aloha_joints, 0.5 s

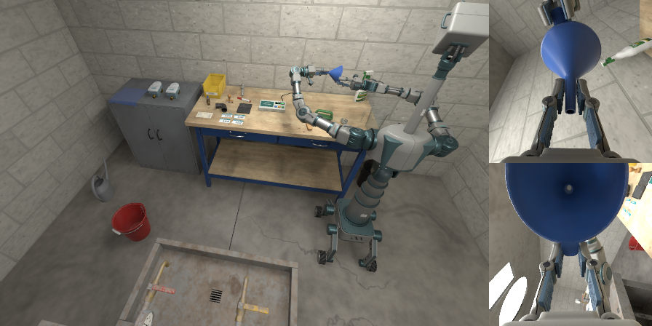R joints 111 2 -94 77 40 19 -33, 481 301 1247, -3 99 14, 17 14 -98, 21. L joints 90 59 -43 56 149 -90 3, 555 395 1274, 24 -97 -1, 48 13 -87, 17. Torso joints 292. Base. Camera -1052 698 1954, 69 12 -72, 16 -99 -1
[1.570, 1.025, -0.746, 0.978, 2.602, -1.565, 0.048, 0.18, 1.931, 0.042, -1.634, 1.352, 0.693, 0.326, -0.570, 0.22, 0.292, 0.000, 0.000, 0.000]

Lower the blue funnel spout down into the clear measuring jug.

[1.572, 1.023, -0.746, 0.973, 2.602, -1.567, 0.050, 0.74, 1.931, 0.041, -1.633, 1.351, 0.694, 0.325, -0.570, 0.00, 0.292, 0.000, 0.000, 0.000]
